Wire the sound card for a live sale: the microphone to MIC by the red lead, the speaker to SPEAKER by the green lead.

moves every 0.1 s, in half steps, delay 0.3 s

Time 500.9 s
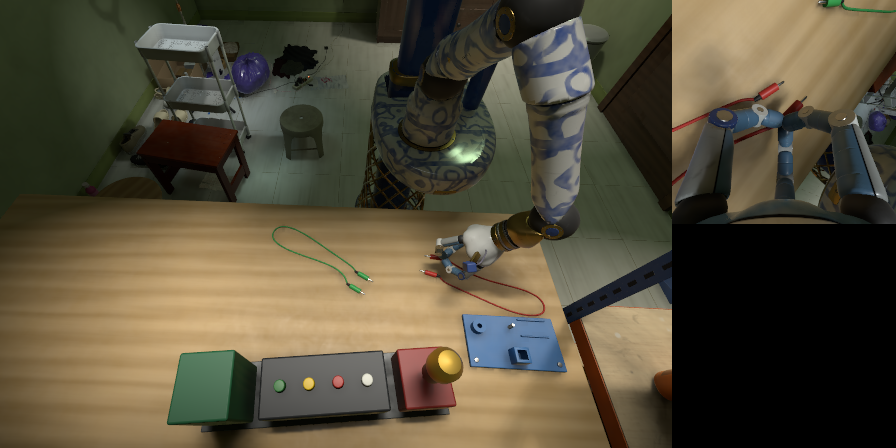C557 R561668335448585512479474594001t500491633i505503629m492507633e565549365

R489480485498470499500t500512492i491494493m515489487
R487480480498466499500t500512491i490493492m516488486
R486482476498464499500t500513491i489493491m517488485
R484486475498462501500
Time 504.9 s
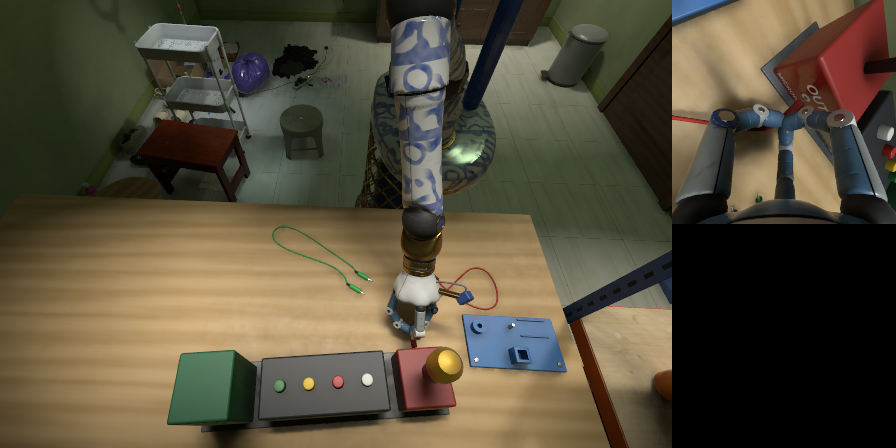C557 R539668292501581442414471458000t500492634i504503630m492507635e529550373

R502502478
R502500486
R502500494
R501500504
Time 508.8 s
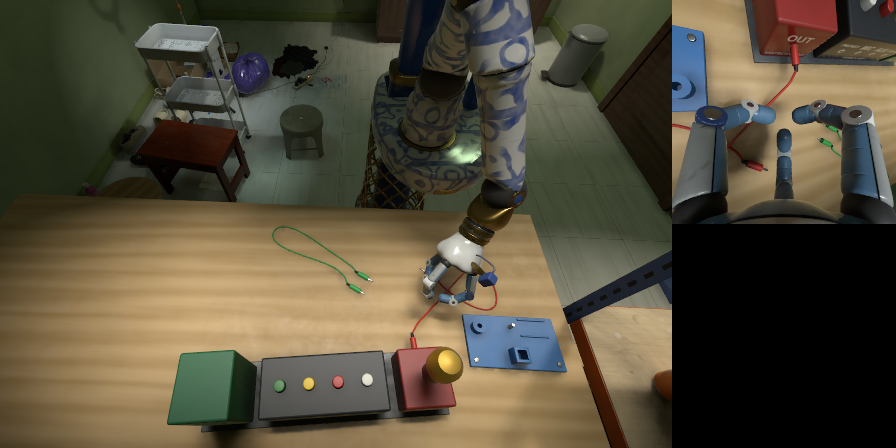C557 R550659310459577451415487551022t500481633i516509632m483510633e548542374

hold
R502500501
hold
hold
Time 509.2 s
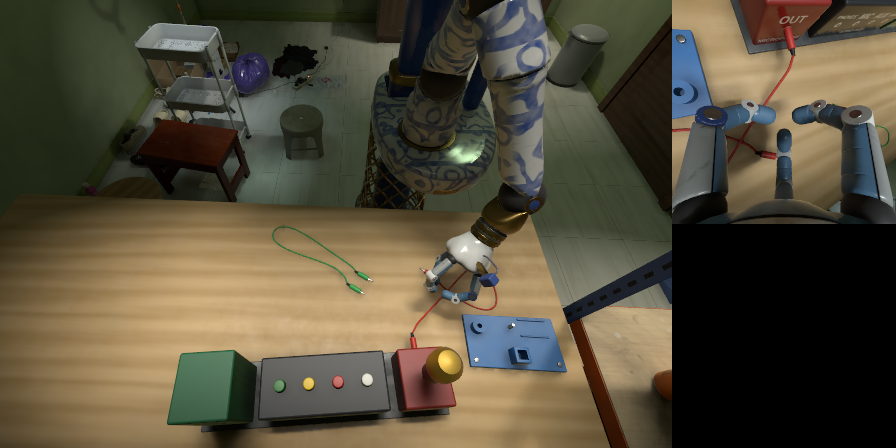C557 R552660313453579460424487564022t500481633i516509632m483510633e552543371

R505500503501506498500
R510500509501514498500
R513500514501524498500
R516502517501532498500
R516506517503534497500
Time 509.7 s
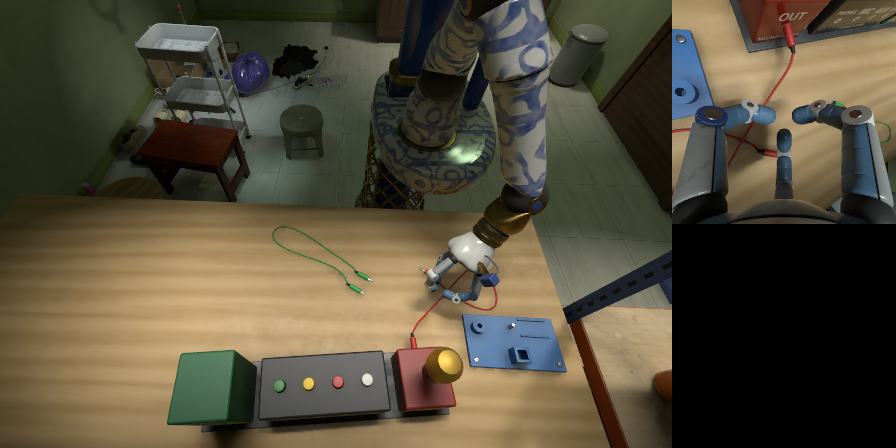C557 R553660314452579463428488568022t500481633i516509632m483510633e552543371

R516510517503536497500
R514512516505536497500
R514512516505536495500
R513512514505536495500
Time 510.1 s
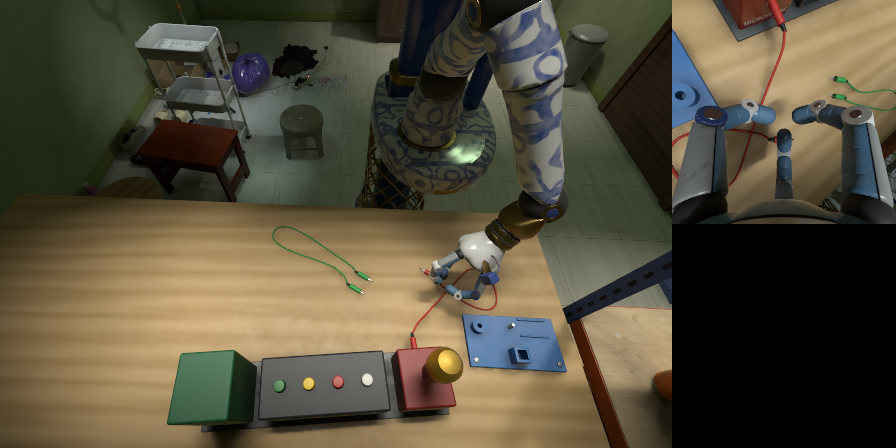C557 R556661317446581475444488582022t500481633i516509632m483510633e555545368

R511514513507534496500
R512514511509534496500
R510512511509536496500e490532475
R508514510509536496500
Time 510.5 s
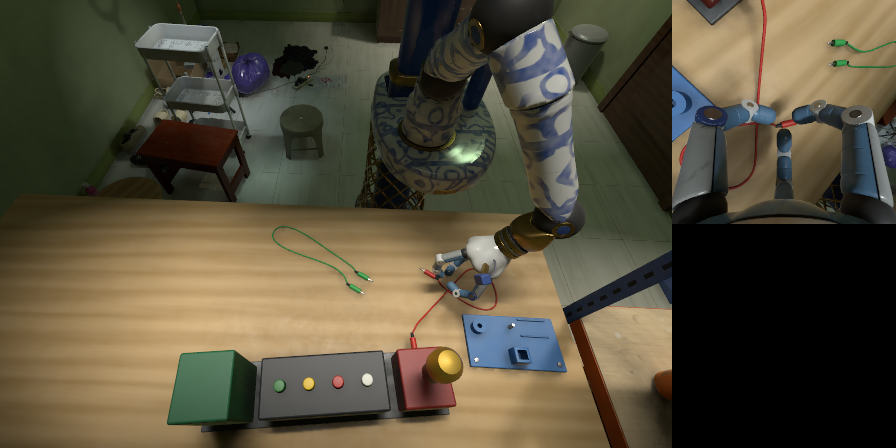C557 R559664321445583495471486595022t500481633i516509632m483510633e556551362

R506514510510534494500
R506514508510532494500
R505514505510530494500
R503512503509524496500
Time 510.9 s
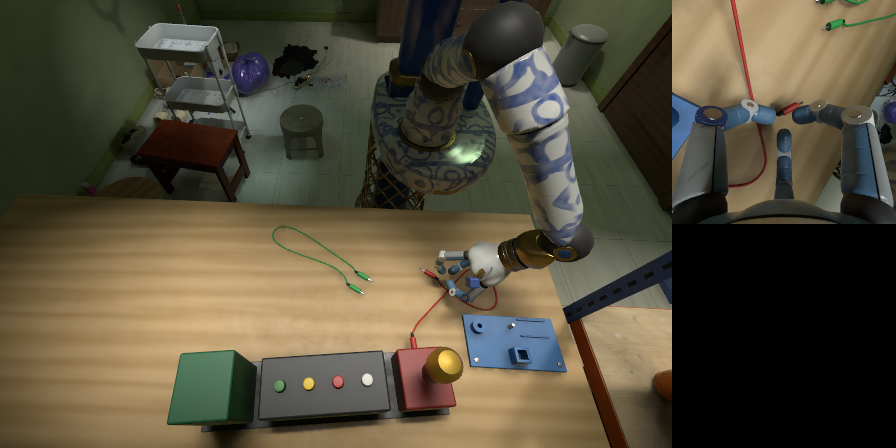C557 R561667324449584516496480598022t500481633i516509632m483510633e554558357

R501508502505516495500
R501504502503508497500
hold
hold
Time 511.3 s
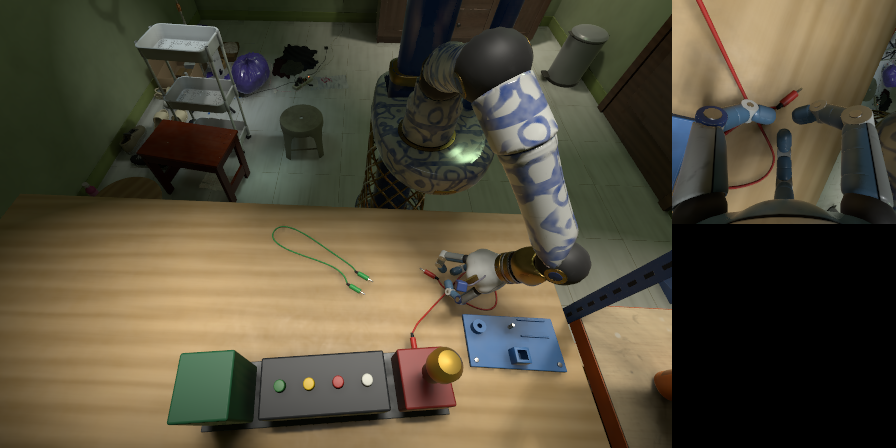C557 R562669325456585530513474596022t500481633i516509632m483510633e552563354

R490512506499502502500
R478524513499504502500
R478530513499504502500
R485530511
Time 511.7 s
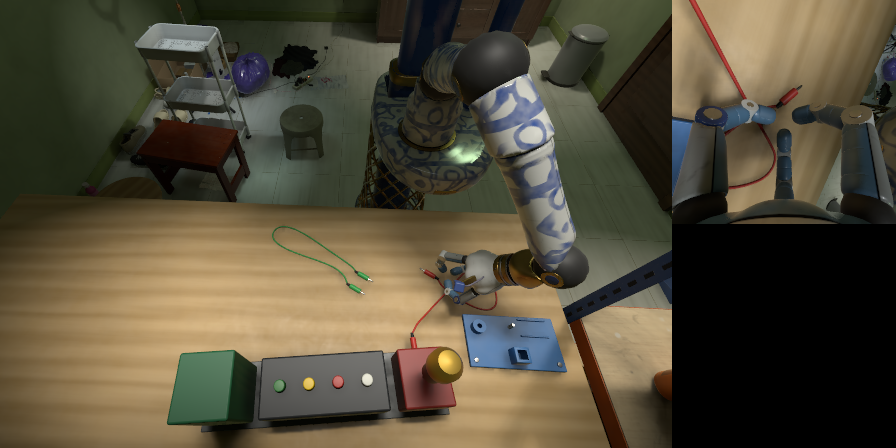C557 R562670326457585531515473595022t500481633i516509632m483510633e552563354

R492526506
R495522503
R498512499
hold
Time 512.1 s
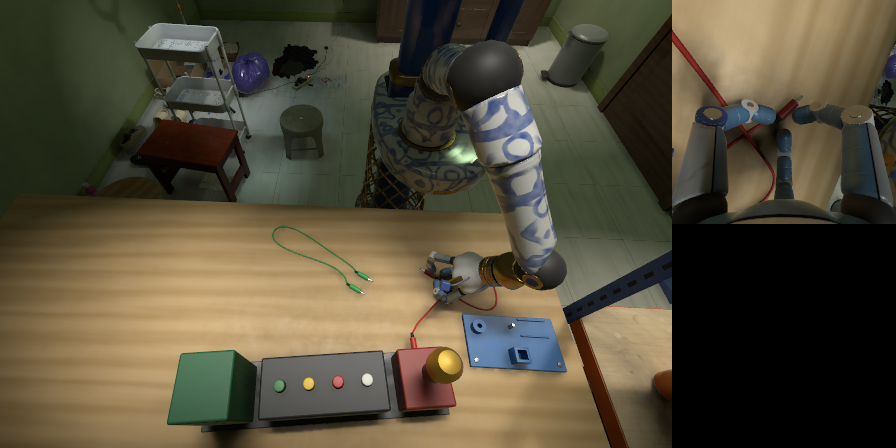C557 R558677328456584532517473595022t500481633i516509632m483510633e551566352

hold
Rt500504500i496498500m503497500
R499504502
Rt500504500i496498500m503497500
Rt500504500i496498500m503497500
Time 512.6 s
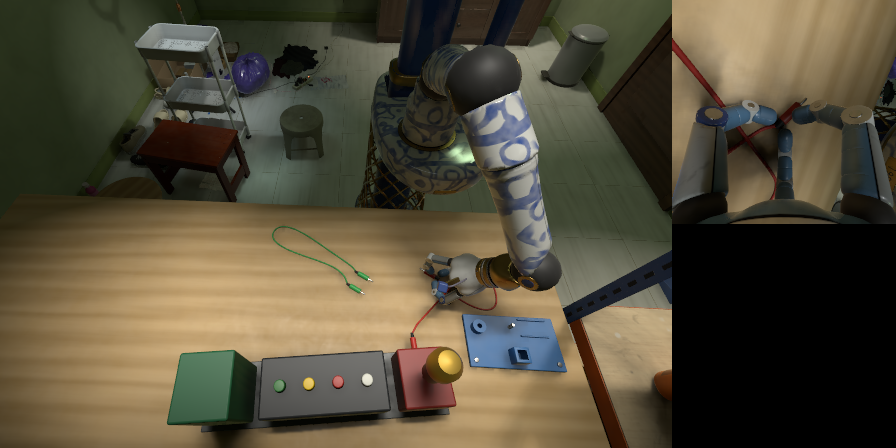C557 R558678328457584531517474595021t500482632i516509632m484511632e551567352

Ri500500501m503497500
R500504500500502500500t500504500i501500500m503497500
Rt500504500i501500500m504497500
R498502499500500500500t500499500i499499500m500499500
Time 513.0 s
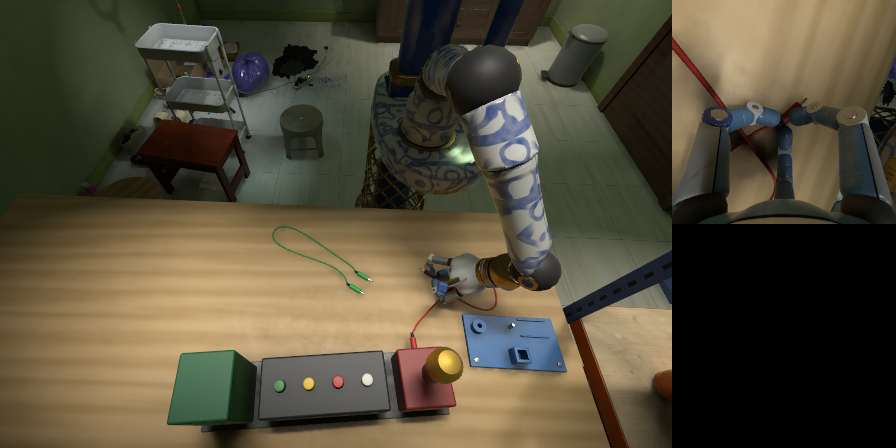C557 R558678329457584531517474595012t500487632i513508632m488508632e551567352

Rt500503498i494496497m504496497
hold
hold
hold
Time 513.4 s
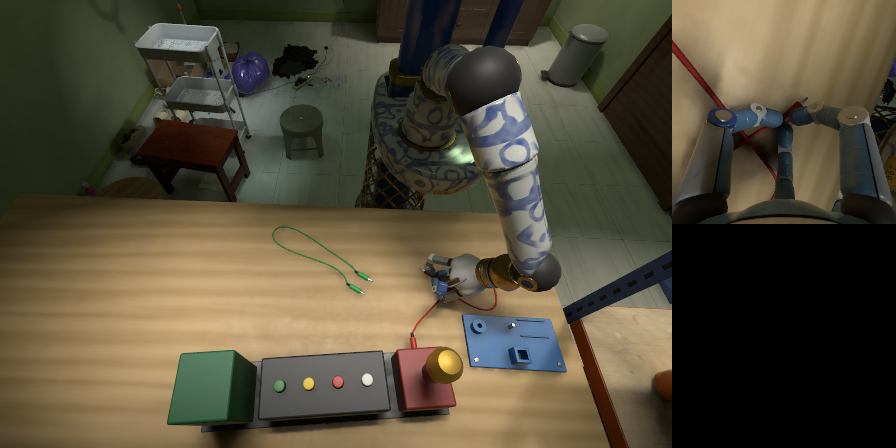C557 R558678328457584532518473595009t500489633i514508632m491507633e551567352

hold
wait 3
R500496500
R500482500
R498468499500498500500t500503498i498499500m505496497
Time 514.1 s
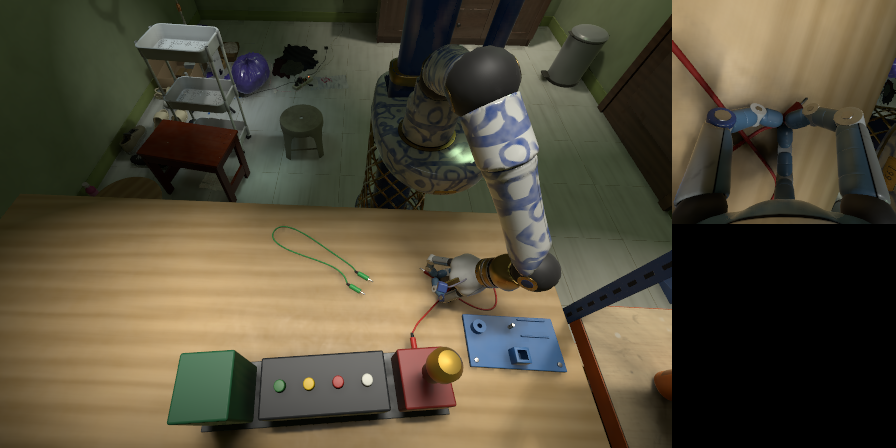C557 R558678328457584532517473595006t500489633i509505630m490507633e551567352

R494460498500494500500t500504497i497499499m505496496
R491462496500488500500t500505497i497498499m506495495
R489472493500482500500i497498499m507495495
R489480493500482500500t500506497i497498499m508494495
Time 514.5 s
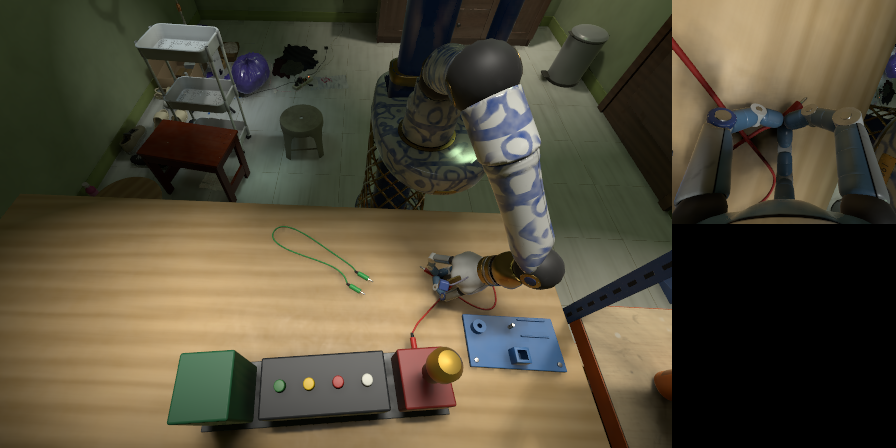C557 R558675328457584531517474595004t500490632i508505630m491506633e550564353

R491488494500486500500t500506496i496498498m508494494
R493494496500490500500t500507495i495497497m509493492
Rt500508495m510493492
R500498500i494496496m511492491
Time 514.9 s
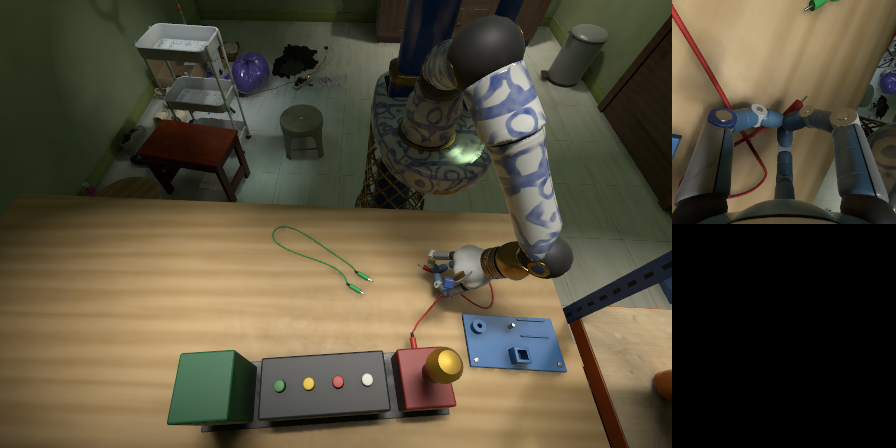C557 R556668327453585526506474596002t500491632i506503629m492506633e550559357

Rt500509494m512492490
Ri493496495
R498498499500496500500t500510493i492495494m513491489
R493492496500490500500t500511492i491495493m514490488
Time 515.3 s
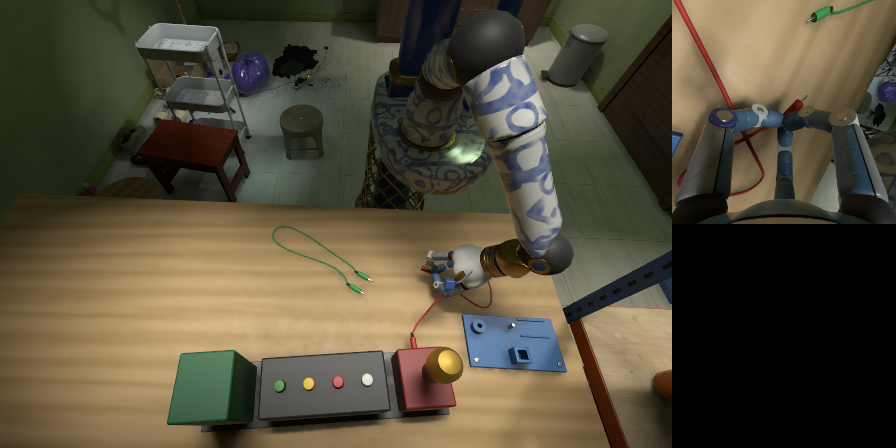C557 R555668326452585524502474596001t500491633i505503629m492506633e550558358

R487484493501482498500
R480478491499472498500t500512491i490494492m515489486
R474478489498466499500
R471480484500464500500t500513491i489493491m517489485
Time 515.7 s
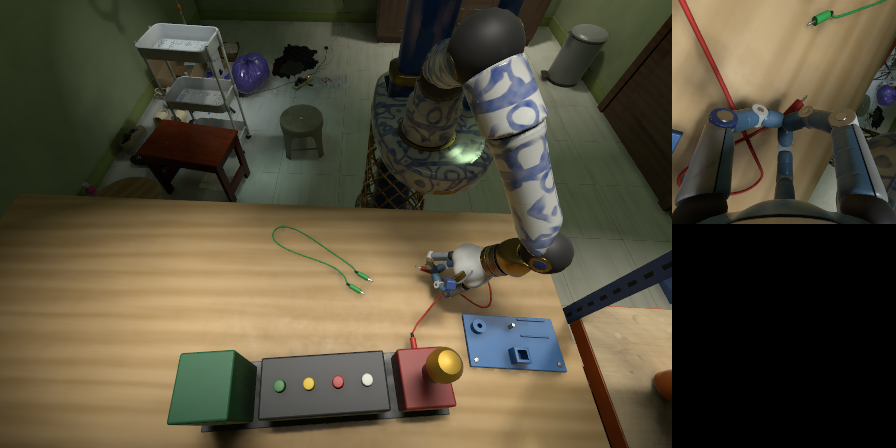C557 R554666326451585521496474596001t500491633i505504629m492506633e549556359

R469484484500464500500
R469488486500464500500t500514489i488492489m518488483
R469490484500464500500i487492489
R467494483500462500500t500513490i488492490m518488484
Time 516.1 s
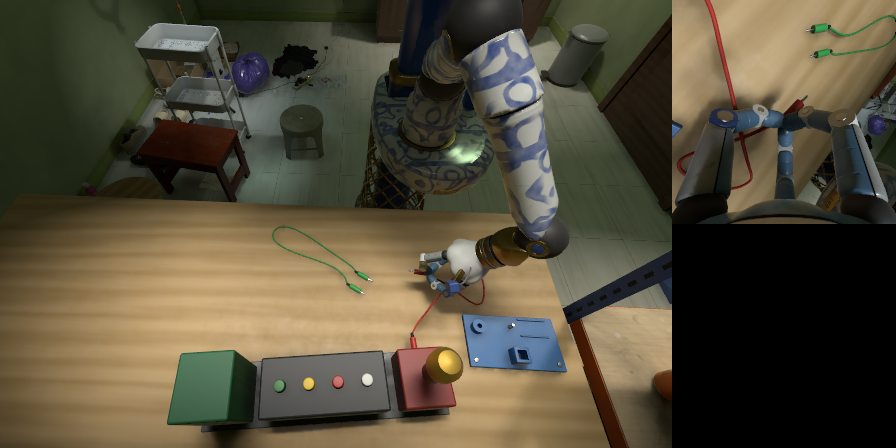C557 R549662323449585510475474593001t500492633i505504629m492507633e547552363

R465494483498462499500t500515488i486491487m520487481
R465496485498464499500t500516487i485491486m521486480e476486523
R465496485500464500500i485490486m521486479
R463498484500462500500t500517486i484490485
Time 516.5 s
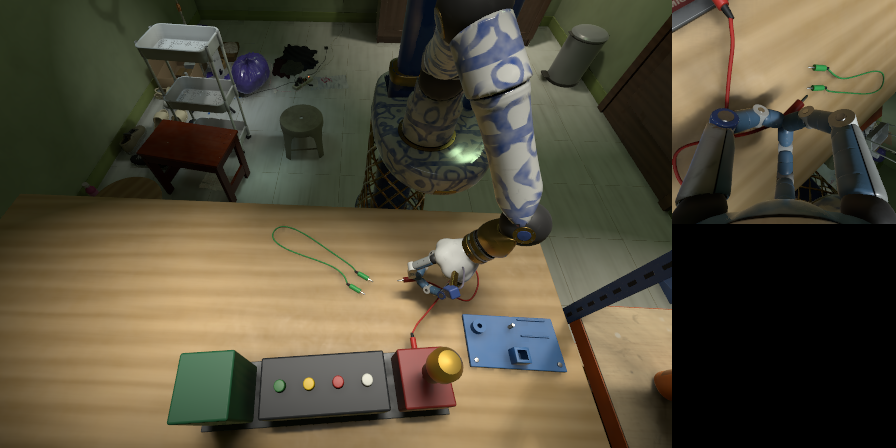C557 R541660318448585494447474581000t500492633i505504630m492507634e543547369

R462498486500462500500i484490484m522485477
R462498486500464500500t500518485i483489483m523485476
R461498484500464500500
R460500486500462500500
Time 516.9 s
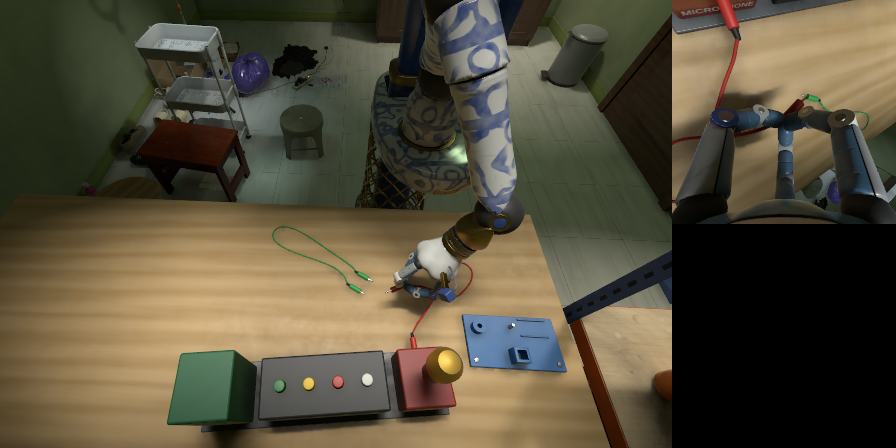C557 R534660315451585481429474565000t500492633i505504630m492507634e539545373

R458500487498462499500
R458500487498464499500m523484475
R460502488500464500500
R458504487498464499500e465504522
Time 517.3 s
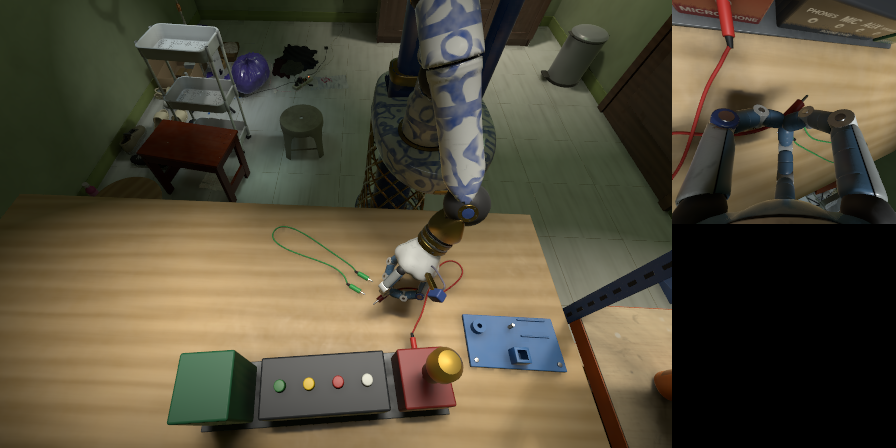C557 R525660311459585467412473539000t500492633i505504630m492507634e533543379

R457504489498464499500e461506523
R457506489498462499500
R458508485496462499500t500515488i486491488m520486481
R459508483496464501500
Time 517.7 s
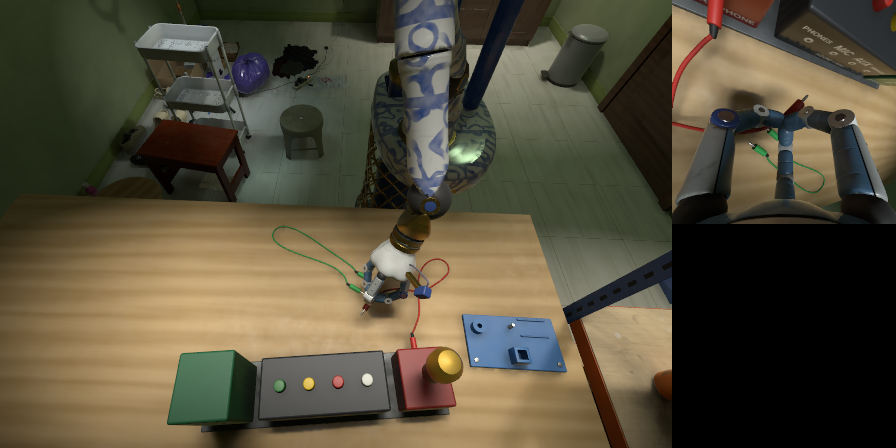C557 R517661308469585458405473517000t500492633i505504630m492507634e528543382

R459512483496464501500t500517486i484490485m522485478
R462516480494464500500m521486479
R463518476492464500500m522485478
R466520473491466502500t500519484i482489482m524484475
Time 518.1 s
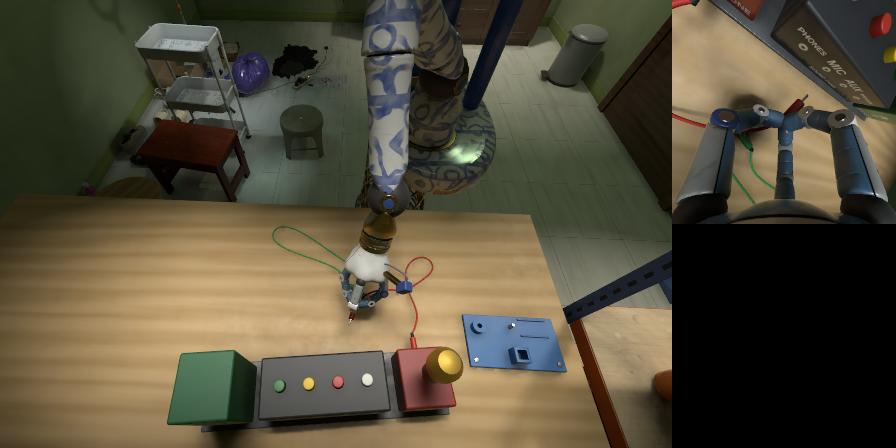C557 R509662304482585450404473490000t500492633i505504630m492507634e521545385

R474518475493472502500
R482514481494480500500
R488510489496488499500t500518485i483489484m522485477
Rt500514489i487492489m518487483
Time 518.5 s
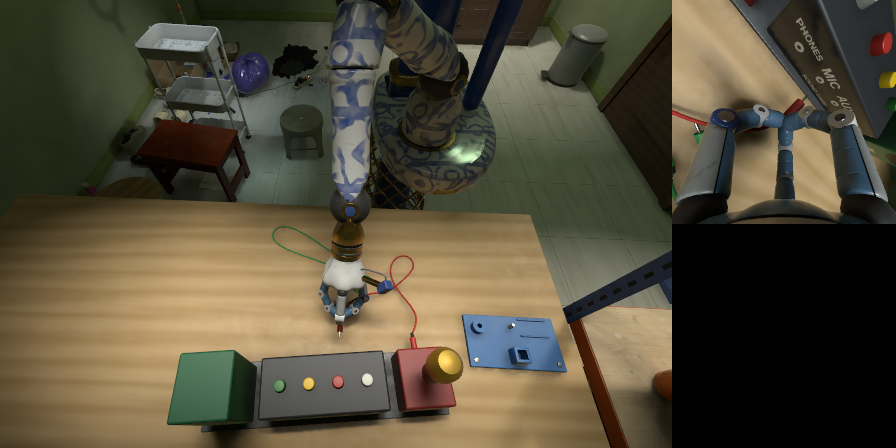C557 R501667299496582443411471466000t500492633i505504630m492507634e510553387

R501500498498498499500
hold
hold
R501500490502502501500
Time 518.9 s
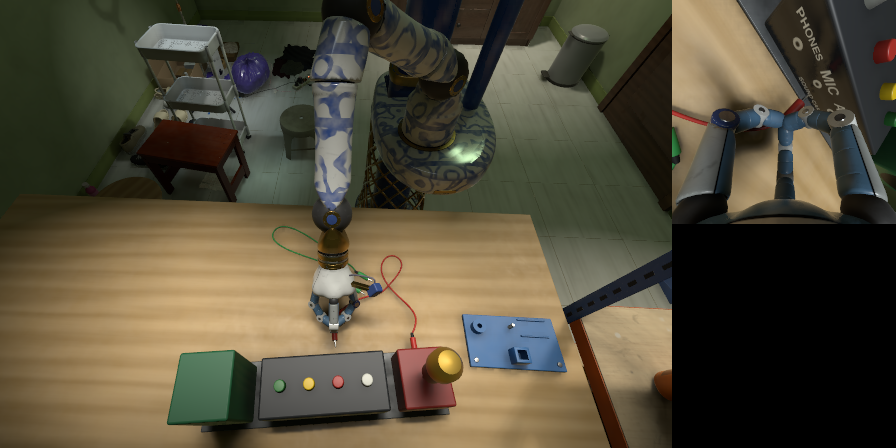C557 R499669296502581441414471457000t500492634i505504630m492507634e506558386

R501498480
R504498476502502501500
R503498480502502501500
R501498482
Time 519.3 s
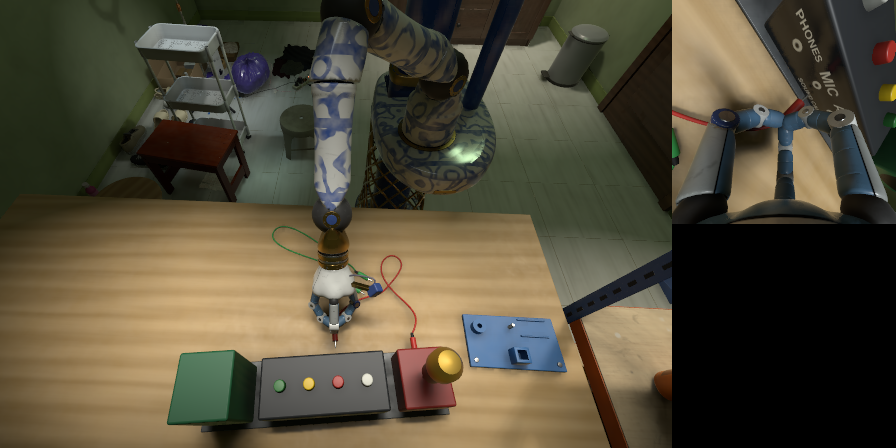C557 R499669295502581441414471457000t500492634i505504630m492507634e507558384

R501498482
R503498482t500515488i486491488m519487481
R502498478t500517486i484490485m521486478
R502500476t500518485i483489483m523485476
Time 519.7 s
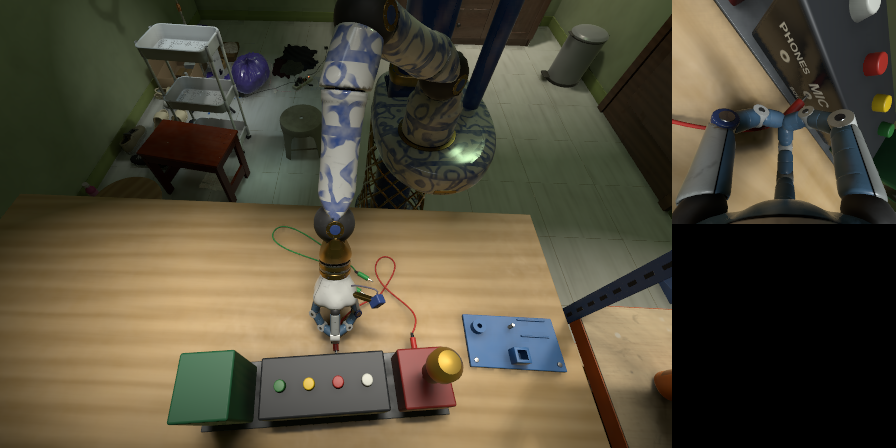C557 R499669291501581442414471458000t500492634i505504630m492507634e511558379

R503500474t500519484i482489482m524484475
hold
Rm524484474
R500500494
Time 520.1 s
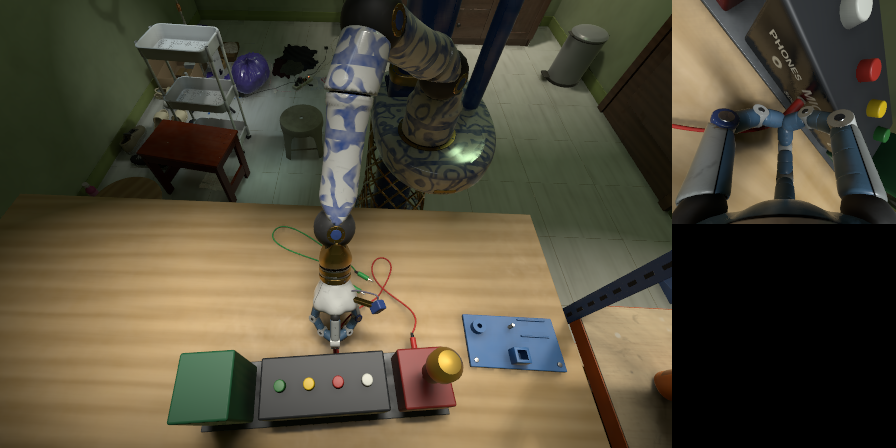C557 R499668288501581442414471458000t500492634i504504630m492506634e513558377

R499500504
R501502504
Rt500518485i484490484m523485477
R499500502t500515489i488492489m519487483
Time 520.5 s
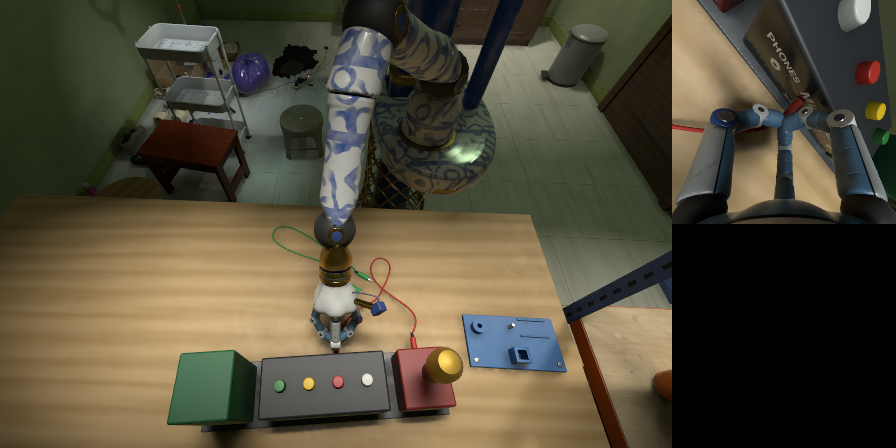C557 R499668288501581442414471458000t500492634i504503630m492506634e513558377

Rt500516487i486490486m521486479
Rt500517486i485490485
R500500500t500510490i491493490m515489484
R501500498t500498496i502500498m502497493
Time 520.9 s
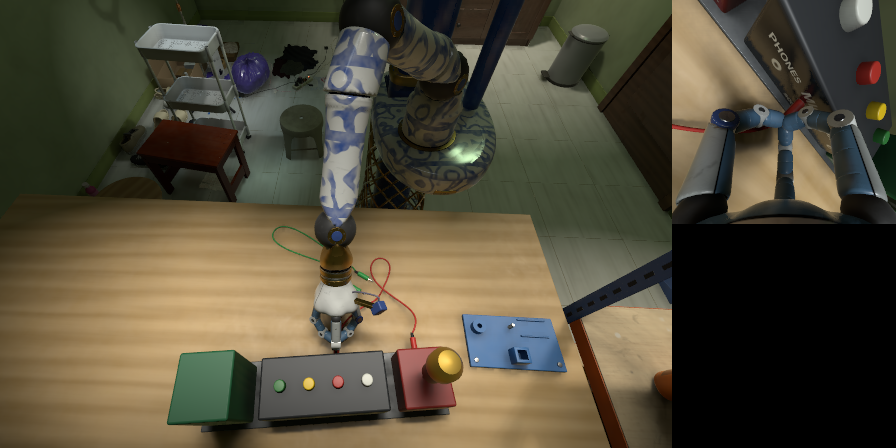C557 R500668288501581442414471458000t500492634i504504631m492507635e512558378

Rt500490499i511505502m493502498
Rt500489500i511506503m491504499
R501498502t500489501i510506504m490504501
R499498504t500496500m495502501
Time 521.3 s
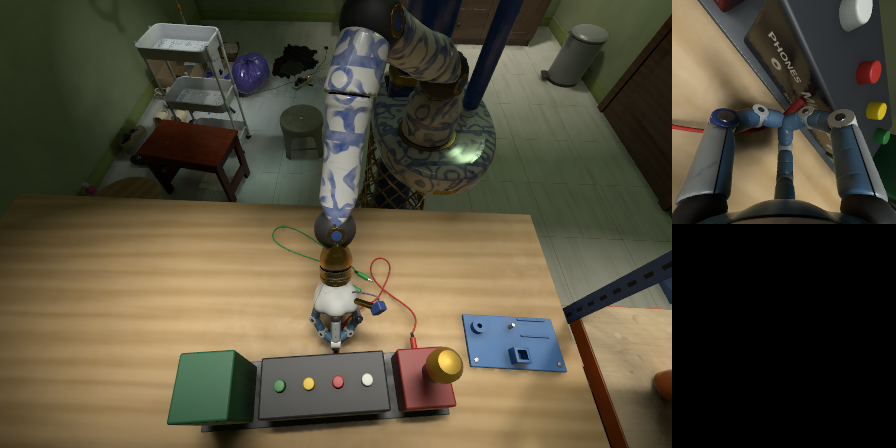C557 R500669288501581442414471458001t500491633i505503630m492506633e513558377

R498496508t500501500m499500500
R499494512t500502500i503501501
R499484518i501500500
R500474525500498500500
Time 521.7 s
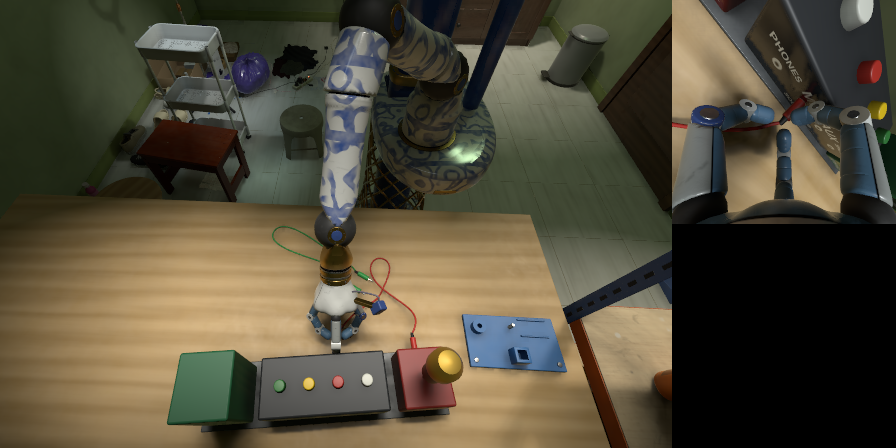C557 R499668289501581442414471458023t500479632i516509633m483510633e512558379

R502470533502492501500i499500499
R504470540502484501500
R506474549502474501500e506472533
R509480554504466499500e502478532
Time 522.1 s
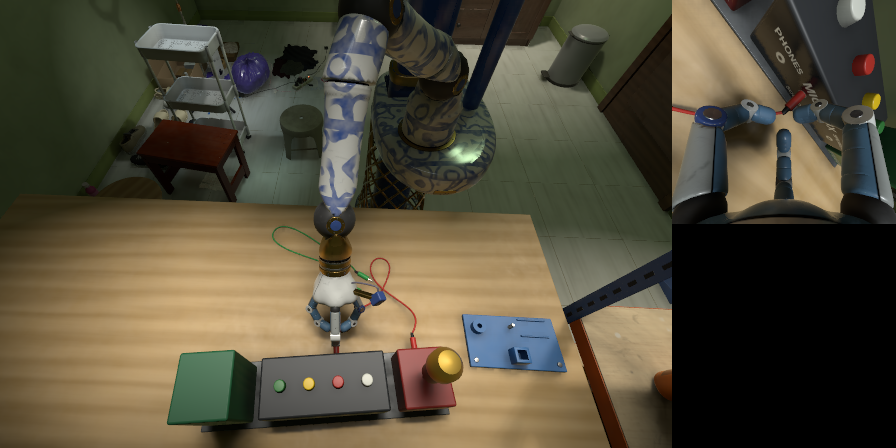C557 R499665292501581441414471458023t500481633i517510633m483509632e512554382

R509488552504462501500e497486528
R509496554504462501500
R509500552504462501500
R512506551504460499500
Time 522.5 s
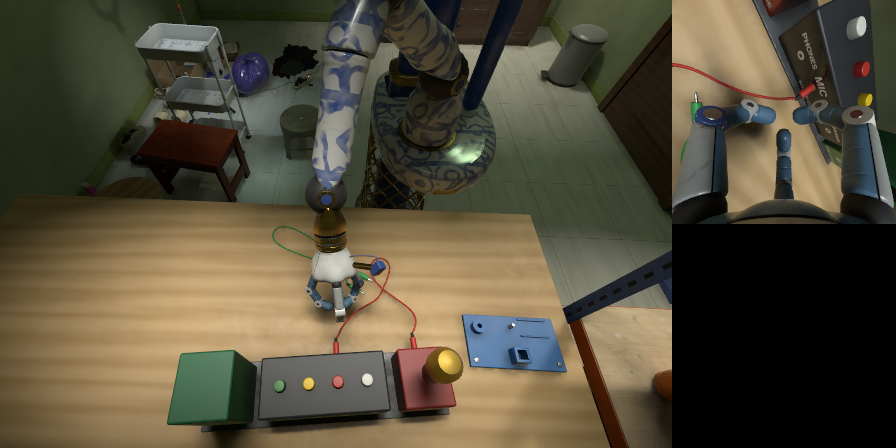C557 R501659304513582445426471440022t500481633i517510632m483509632e513548391

R512514551502460499500
R512520551502460501500
R510522548504460501500
R511524546504462501500
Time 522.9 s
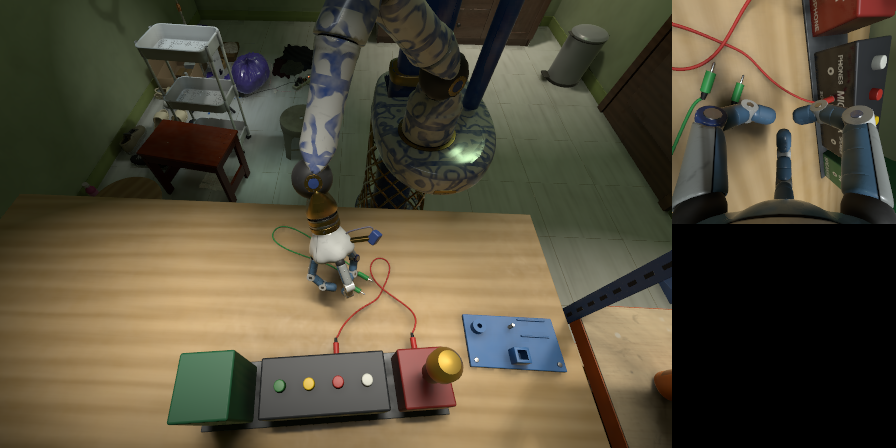C557 R504660316527583452446472421022t500481633i517510632m483509632e510548395

R509528544502464501500
R508528541502466501500
R507524531502472501500
R505518520502482501500
